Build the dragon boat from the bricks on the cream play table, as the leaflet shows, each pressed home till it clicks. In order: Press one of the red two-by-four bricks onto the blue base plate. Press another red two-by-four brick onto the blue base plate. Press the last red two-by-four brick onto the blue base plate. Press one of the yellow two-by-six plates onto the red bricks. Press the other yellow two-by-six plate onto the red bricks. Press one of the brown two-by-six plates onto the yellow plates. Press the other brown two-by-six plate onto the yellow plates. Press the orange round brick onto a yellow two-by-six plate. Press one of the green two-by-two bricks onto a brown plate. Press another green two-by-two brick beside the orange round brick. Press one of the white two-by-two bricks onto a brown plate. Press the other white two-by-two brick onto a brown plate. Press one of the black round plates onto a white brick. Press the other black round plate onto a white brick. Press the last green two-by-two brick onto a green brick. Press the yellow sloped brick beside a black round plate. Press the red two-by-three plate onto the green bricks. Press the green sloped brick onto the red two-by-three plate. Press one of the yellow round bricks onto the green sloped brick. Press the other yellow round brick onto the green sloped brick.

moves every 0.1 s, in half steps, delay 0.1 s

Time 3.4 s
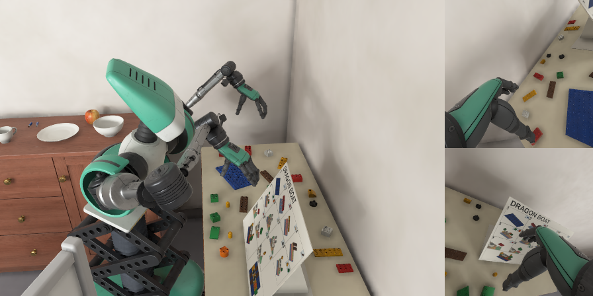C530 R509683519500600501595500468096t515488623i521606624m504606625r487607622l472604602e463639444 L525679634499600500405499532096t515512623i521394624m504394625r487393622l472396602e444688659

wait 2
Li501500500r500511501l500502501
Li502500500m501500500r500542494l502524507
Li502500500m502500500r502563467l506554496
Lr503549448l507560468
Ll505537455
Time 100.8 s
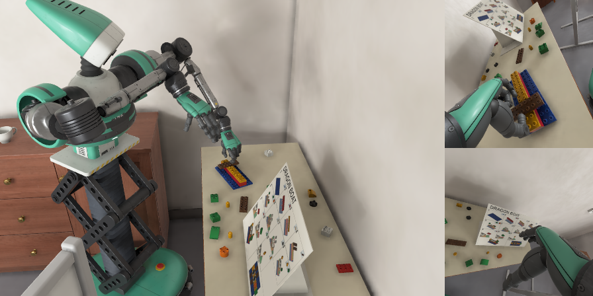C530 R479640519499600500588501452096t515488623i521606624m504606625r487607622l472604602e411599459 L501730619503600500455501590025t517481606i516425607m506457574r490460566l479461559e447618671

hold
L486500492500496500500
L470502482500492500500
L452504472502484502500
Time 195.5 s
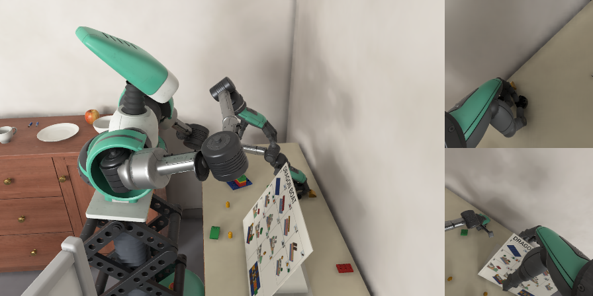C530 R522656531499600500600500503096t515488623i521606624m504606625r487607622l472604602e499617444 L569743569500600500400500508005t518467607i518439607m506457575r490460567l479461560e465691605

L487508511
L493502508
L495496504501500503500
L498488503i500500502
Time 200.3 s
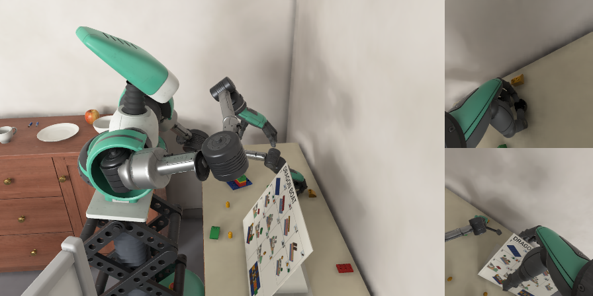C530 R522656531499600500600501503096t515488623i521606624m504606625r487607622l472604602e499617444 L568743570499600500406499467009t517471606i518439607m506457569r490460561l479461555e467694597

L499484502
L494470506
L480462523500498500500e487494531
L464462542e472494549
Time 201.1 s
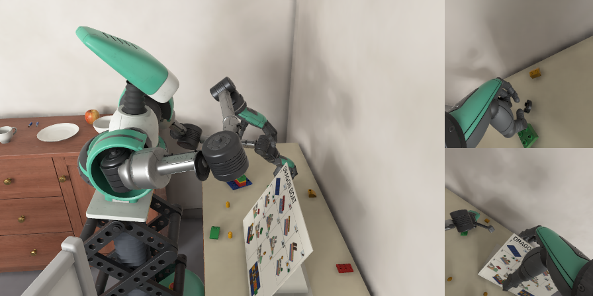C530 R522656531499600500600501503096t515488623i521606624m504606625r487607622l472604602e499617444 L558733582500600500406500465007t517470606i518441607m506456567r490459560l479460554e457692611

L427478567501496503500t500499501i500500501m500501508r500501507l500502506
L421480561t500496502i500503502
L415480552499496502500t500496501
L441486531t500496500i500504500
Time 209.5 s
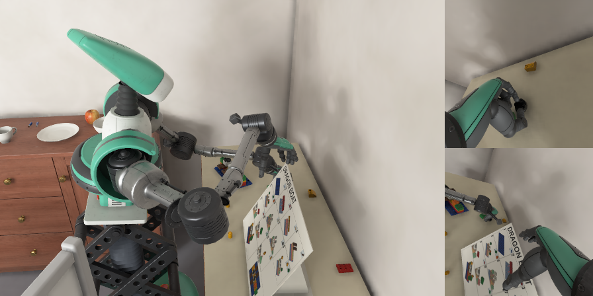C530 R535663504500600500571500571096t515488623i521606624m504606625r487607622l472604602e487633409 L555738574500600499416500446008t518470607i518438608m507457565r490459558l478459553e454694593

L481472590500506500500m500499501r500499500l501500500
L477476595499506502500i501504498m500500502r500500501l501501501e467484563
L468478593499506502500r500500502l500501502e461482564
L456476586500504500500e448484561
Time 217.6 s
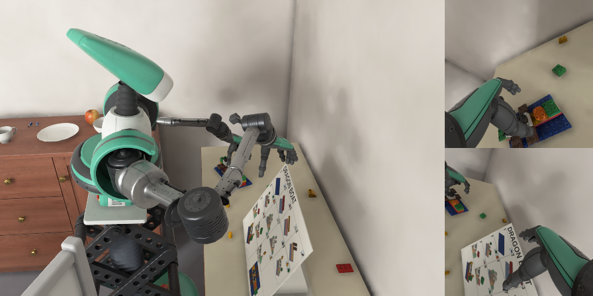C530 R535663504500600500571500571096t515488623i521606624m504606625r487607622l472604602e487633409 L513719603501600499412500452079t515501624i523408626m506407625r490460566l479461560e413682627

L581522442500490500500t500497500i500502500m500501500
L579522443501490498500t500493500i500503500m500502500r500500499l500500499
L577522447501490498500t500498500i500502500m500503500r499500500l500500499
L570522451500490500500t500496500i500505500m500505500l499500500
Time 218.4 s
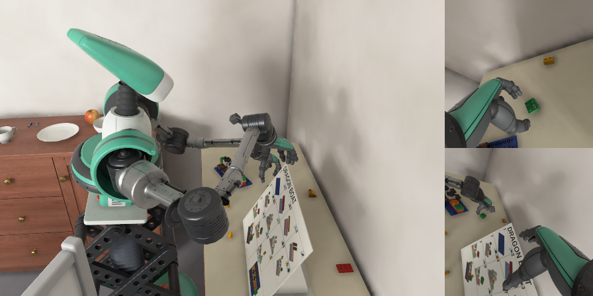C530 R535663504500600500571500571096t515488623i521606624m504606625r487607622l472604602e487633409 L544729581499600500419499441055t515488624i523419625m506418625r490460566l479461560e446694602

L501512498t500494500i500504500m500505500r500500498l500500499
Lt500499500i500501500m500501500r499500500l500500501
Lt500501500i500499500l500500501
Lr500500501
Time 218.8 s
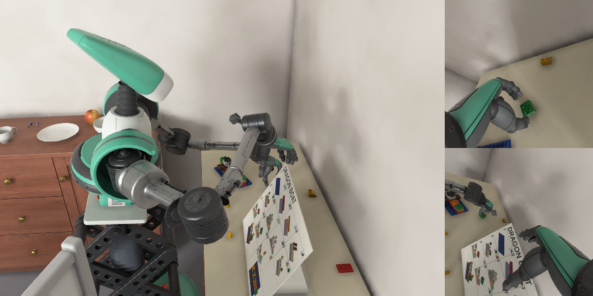C530 R535663504500600500571500571096t515488623i521606624m504606625r487607622l472604602e487633409 L546731580500600500419500441049t515485624i523421625m506421625r490460566l479461560e447694601

Li500499500
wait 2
L502512501t500498500m500501500l500500499
L506526502t500491499i500504500m500504499r500500499
L504530501t500498500i500502500m500502500r499500500
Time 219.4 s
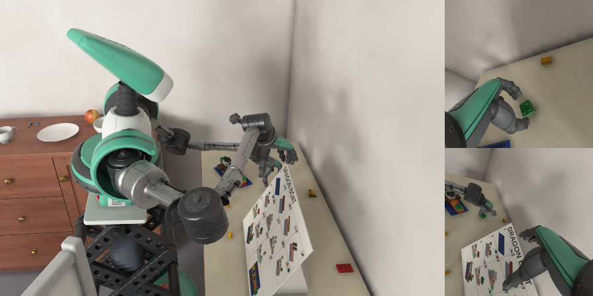C530 R535663504500600500571500571096t515488623i521606624m504606625r487607622l472604602e487633409 L546733581500600500419500441049t515484624i523421625m506421625r490460566l479461560e447694601

L500524500t500494500i500503500m500503500
L500516500t500503500i500501500m500500501r500500501
L500508500t500502500
hold
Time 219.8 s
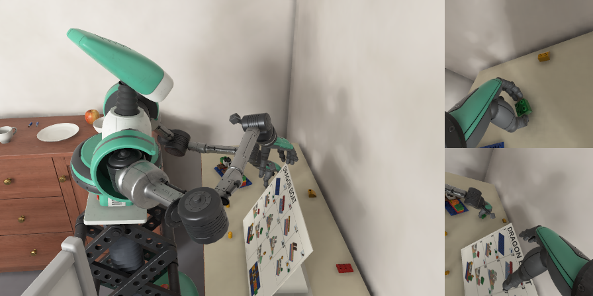C530 R535663504500600500571500571096t515488623i521606624m504606625r487607622l472604602e487633409 L546738581500600500419499441042t515481624i523424625m506424626r490460566l478461559e447695600

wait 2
Lt500495500i500505500m500507499
L500500500t500489500i500511500m500512499
Lt500489500i500512500m500513500
L500496500t500497500i500501500m500501500
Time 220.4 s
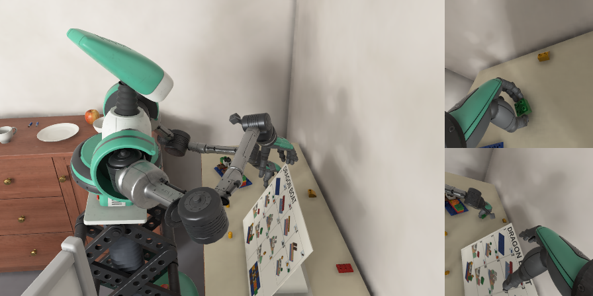C530 R535663504500600500571500571096t515488623i521606624m504606625r487607622l472604602e487633409 L546738581500600500419500441033t515477624i523429625m506430625r490460566l478461559e447695600

L498482499t502482495i499506498m500507497r500500498l501500499
L496466502500502500500t504466487i498514495m499514493r500500497l501500497
L479448506500506500500t505461482i498520493m499519491r500500497
L459440513500508500500t504463483r500500497l501500497
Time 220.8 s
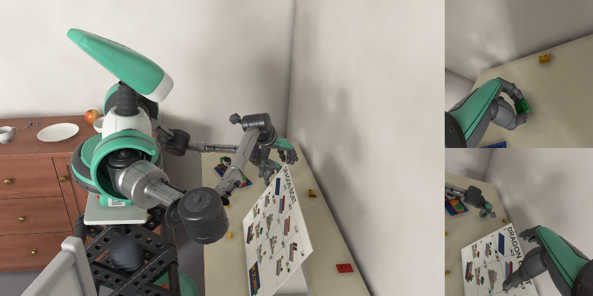C530 R535663504500600500571500571096t515488623i521606624m504606625r487607622l472604602e487633409 L546735581500600500419500441026t515473624i523432625m506432625r490460564l479461558e447694600

L432444520499510502500t504461482i497523492m499522490r500500497
L414456523499514502500r500500497l500500498e434490562
L407466525499514502500i497522492r500500497l500500498e424484565
L410476525500512503500t504462483i498521493m499520491l500500498e422478558
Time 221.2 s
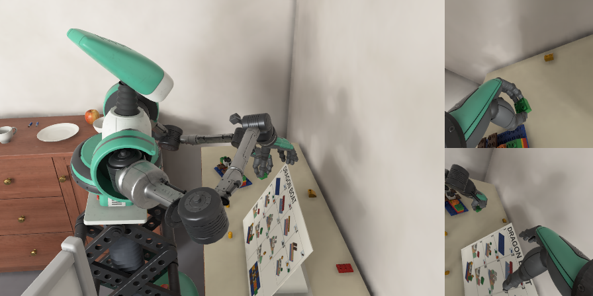C530 R535663504500600500571500571096t515488623i521606624m504606625r487607622l472604602e487633409 L533723584500600499415500448025t515473624i523432625m506433625r490460561l479461555e437693611

L421488521500510503500t504464484r500499497l500499498
L438498516499508502500i498520494m499519492
L464510509t503465485i498519494l500499499
R500500500 L486518504r499499499l500499499
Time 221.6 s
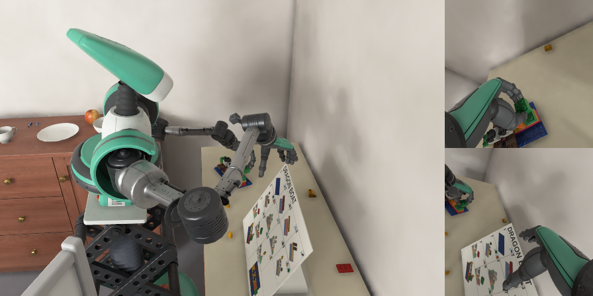C530 R535663504500600500571500571096t515488623i521606624m504606625r487607622l472604602e487633409 L516720589500600499411500455025t515473624i523432625m506433625r490459558l479460552e421688621

L496514502t503466486m500518492
hold
L500500500t503468487i498518494m499518493r500499499l500499499
hold
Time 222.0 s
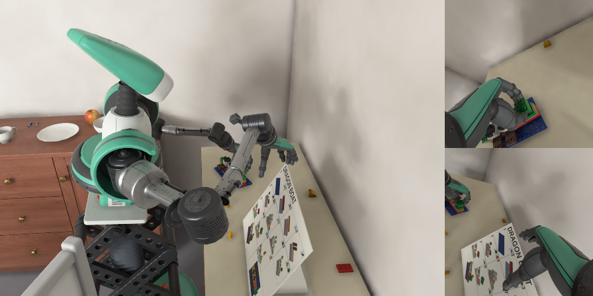C530 R535663504500600500571500571096t515488623i521606624m504606625r487607622l472604602e487633409 L514722590500600499411499455025t515473624i524433625m507433625r490459557l478459551e418688622

Lr500498499
Lt503469488i498517495m499517493
hold
hold
L496504499503504500500
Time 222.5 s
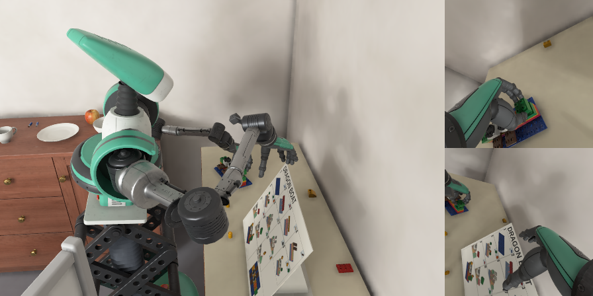C530 R535663504500600500571500571096t515488623i521606624m504606625r487607622l472604602e487633409 L514723590500600499411499455026t515473624i524433625m506433625r490457556l478458551e418688622

L494510498504504498500
L496512499t503470489i498516495
L500510500
L500506500
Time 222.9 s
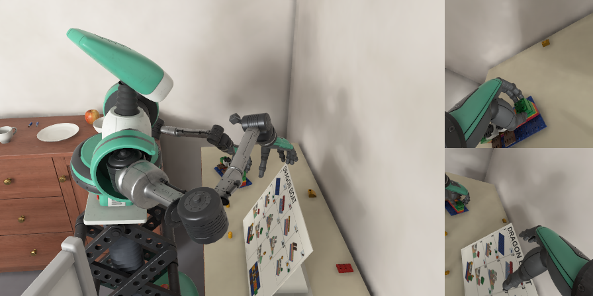C530 R535663504500600500571500571096t515488623i521606624m504606625r487607622l472604602e487633409 L513725589500600501410501456026t515473624i524433625m506433625r490457556l478458551e417688622

hold
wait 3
L500508500
L500514500
L500520500
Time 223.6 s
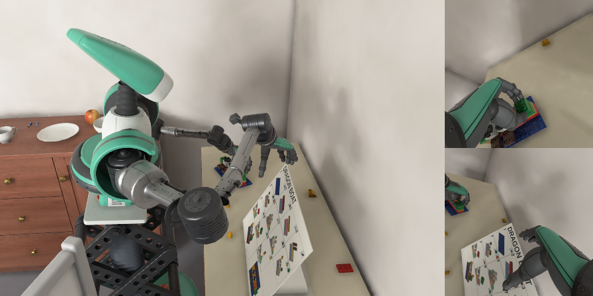C530 R535663504500600500571500571096t515488623i521606624m504606625r487607622l472604602e487633409 L514725589501600501410501456026t515473624i524433625m506433625r490457556l478458551e417688621

L499524502t503468488i497516495
hold
Lt504466486i498517494
L499514502t505464485i498518494m499518493
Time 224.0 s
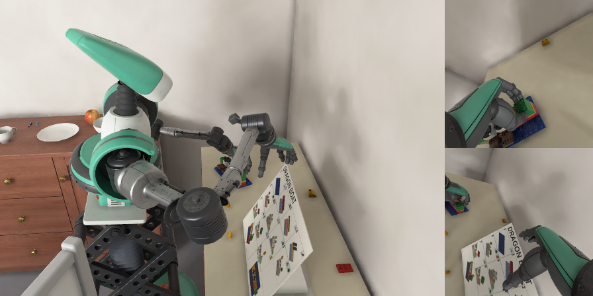C530 R534663503500600500571500571096t515488623i521606624m504606625r487607622l472604602e487633409 L514726589501600501410502457025t514473624i523433625m506433625r490457556l478458551e417688621

L499508502
L499504502t505463484i498519494m500519492
L499502502
hold
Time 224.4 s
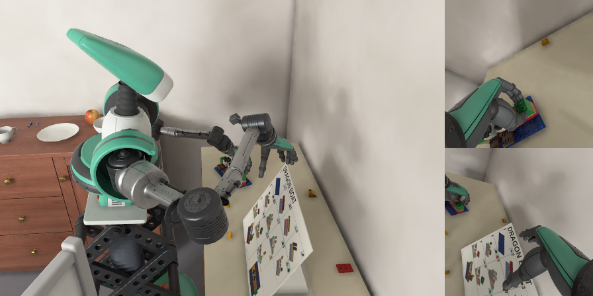C530 R535663504500600500571500571096t515488623i521606624m504606625r487607622l472604602e487633409 L514726589500600501410501457025t515473624i523433625m506433625r490457556l478458551e417688621

L500502500
Lt504465485i498518494m498518492
Lt504466486m498517493
hold
Lt503467487i497517495
hold
Lt503468487
Lt503475491i499513496m500513495
Lt501491498i500504499m500505499
L500500500t500501500i500499500m500499500
Lt500501500i500499500
L500498500t500501500i500498500m500498500
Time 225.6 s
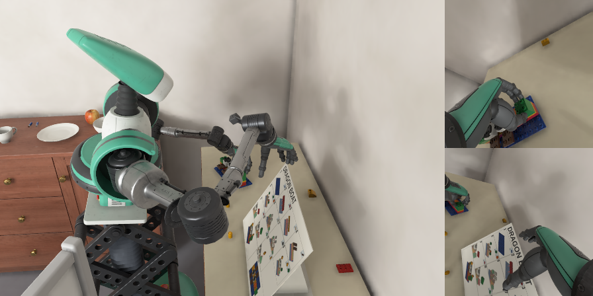C530 R535663504500600500571500571096t515488623i521606624m504606625r487607622l472604602e487633409 L514726590500600501410501456028t515475624i524432625m506432626r490457556l478458551e417688621

L500484500t500502500i500498500m500498500
L503466500500502500500t500506500i500495500m500495500r500501501l500501501
L522452495500506500500t500510500i500490500m500490500r500501502
L546448488500510500500i500492500m500492500r500502506l500501504
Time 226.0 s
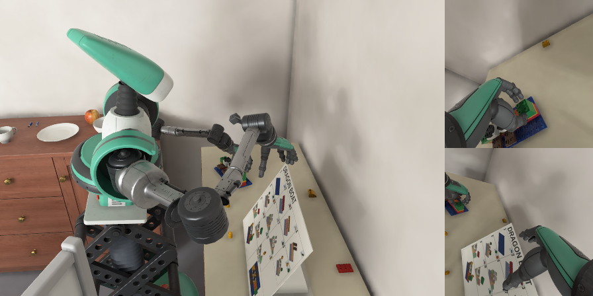C530 R535663504500600500571500571096t515488623i521606624m504606625r487607622l472604602e487633409 L514722589500600501410501457034t515478624i524428626m506429625r490457556l478458551e418688622

L573460480499516502500r500501504l501503505
L594474476499518502500r500501507l501501506
L602486472500518500500r500501505
L604492471500518497500r500501503l500499503
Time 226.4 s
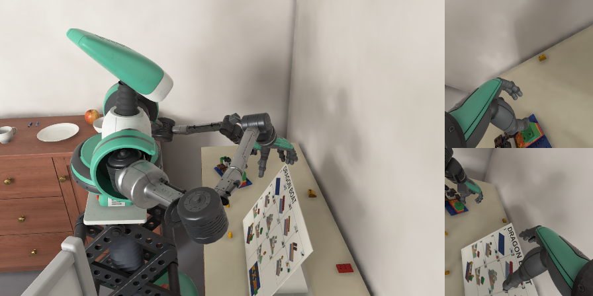C530 R535663504500600500571500571096t515488623i521606624m504606625r487607622l472604602e487633409 L531713585499600500405499469050t515486624i524421626m506421626r490459563l478461557e438688615

L604496471500520497500r500500502l500500502
L605500472498520499500r500500501
L605506472498518499500t500499500
L602514472500518497500
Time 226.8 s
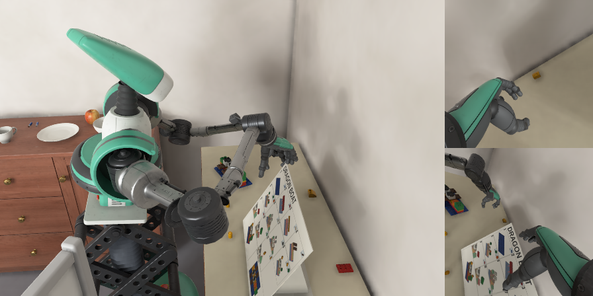C530 R535663504500600500571500571096t515488623i521606624m504606625r487607622l472604602e487633409 L551713579499600500402499481051t515486624i524421626m506421626r490460566l478461560e452686608

L595526474500518497500l501500500
L582540479500518497500
L558550485500514497500
L535554492500510497500
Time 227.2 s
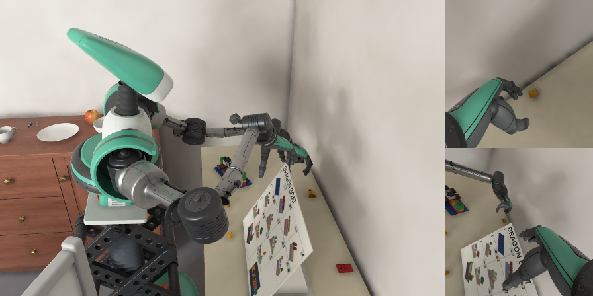C530 R535663504500600500571500571096t515488623i521606624m504606625r487607622l472604602e487633409 L572718574498600499400498496050t515486624i524421626m506421625r490460566l479461560e467679596

L515546497
L503532500
L499518502
L499506502
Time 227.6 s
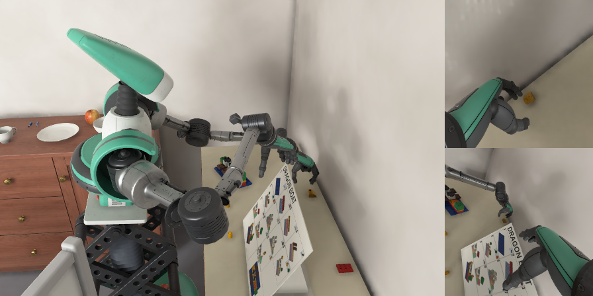C530 R535663504500600500571500571096t515488623i521606624m504606625r487607622l472604602e487633409 L577727572499600499400499500050t515486624i524421626m506421625r490460566l479461560e470678591

hold
hold
hold
L500518500500502500500
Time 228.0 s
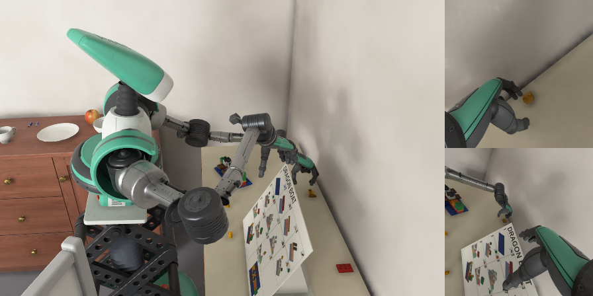C530 R535663504500600500571500571096t515488623i521606624m504606625r487607622l472604602e487633409 L577728572500600499400500500050t515486624i524421626m506421625r490460566l479461560e470679591

L501536498
L500534497500502500500
L500522497
L500510500
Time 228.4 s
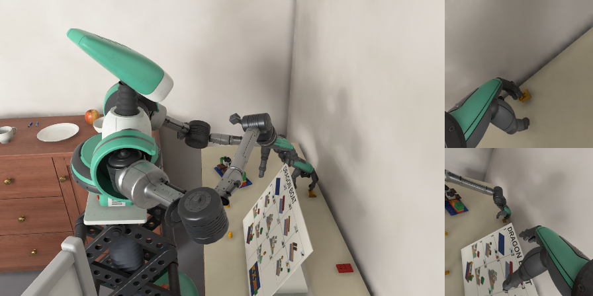C530 R535663504500600500571500571096t515488623i521606624m504606625r487607622l472604602e487633409 L577734572499600499400499501050t515486624i524421626m506421626r490460566l479461560e470679589

hold
L497500503
L495500503
L492500507
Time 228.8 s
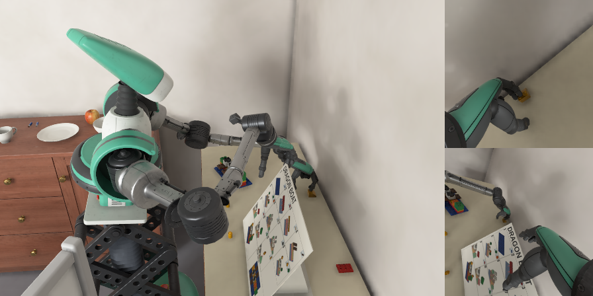C530 R535663504500600500571500571096t515488623i521606624m504606625r487607622l472604602e487633409 L577735572500600499400500502050t515486624i524420626m506421626r490460566l479461560e470679589

L487500510
L483500515e485508524
L481500518i500501500
L478500521
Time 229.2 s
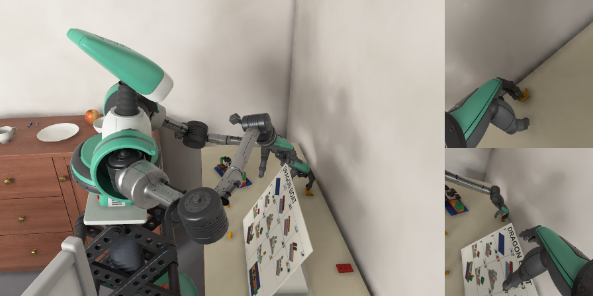C530 R535663504500600500571500571096t515488623i521606624m504606625r487607622l472604602e487633409 L573735575500600499400500501050t515486624i524420626m506421625r490460566l479461560e466682594

L477500522
L471500526
L469500529
L468500530
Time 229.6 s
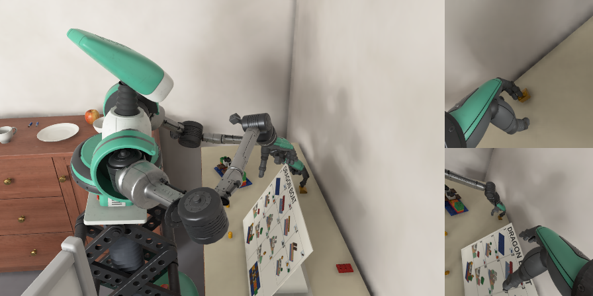C530 R535663504500600500571500571096t515488623i521606624m504606625r487607622l472604602e487633409 L567735581500600499400500501050t515486624i524421626m506421625r490460566l479461560e460685600

L465500531
L464500532
L462500534
L461500535
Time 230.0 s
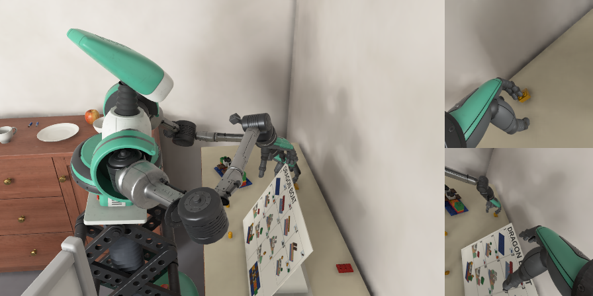C530 R535663504500600500571500571096t515488623i521606624m504606625r487607622l472604602e487633409 L561735587500600499400500501050t515486624i524421626m506421626r490460566l479461560e454686605

L461500535
L463500537
L462500534
L464500532
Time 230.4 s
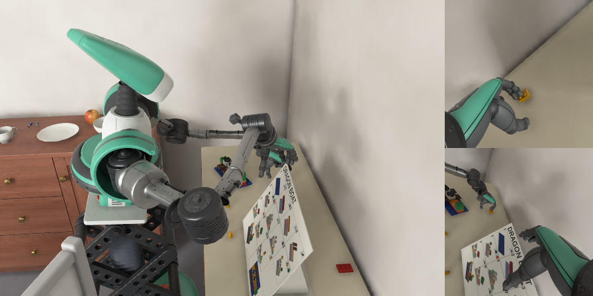C530 R535663504500600500571500571096t515488623i521606624m504606625r487607622l472604602e487633409 L552735595500600499400500501050t515486624i524421626m506421625r490460566l479461560e446687612

L465500531i500499499
L466500532
L468500530
L471500526i500500501
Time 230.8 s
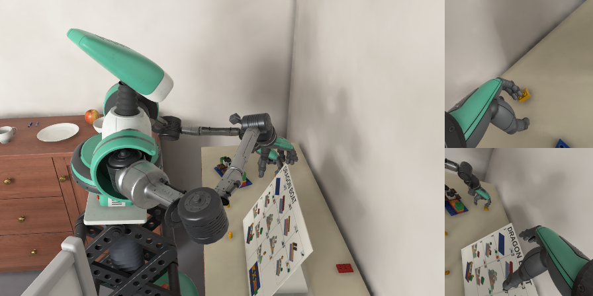C530 R535663504500600500571500571096t515488623i521606624m504606625r487607622l472604602e487633409 L544735602500600499400500501050t515486624i524420625m506421626r490460566l479461560e437686618

L475500524
L478500521
L479500519
L482500516i500501500
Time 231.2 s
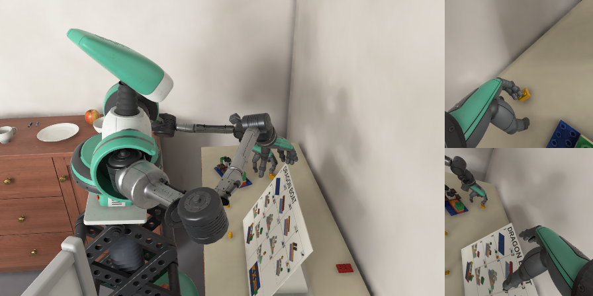C530 R535663504500600500571500571096t515488623i521606624m504606625r487607622l472604602e487633409 L538735607500600499400500501050t515486624i524420626m506421626r490460566l479461560e430684622

L486500511
L491500508
L496500505
L499498502
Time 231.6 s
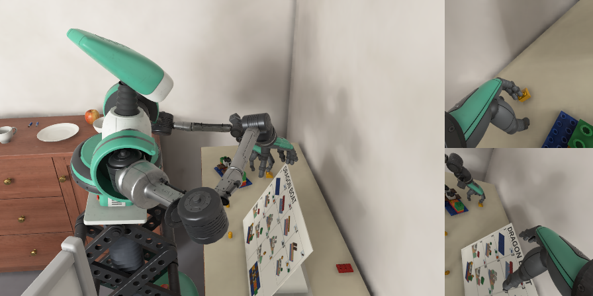C530 R535663504500600500571500571096t515488623i521606624m504606625r487607622l472604602e487633409 L536735609500600499400500501050t515486624i524421626m506421625r490460566l479461560e428684623

L499494502e501492506
L500486500i499501499e501490508
L500480500
L500478500i500499500
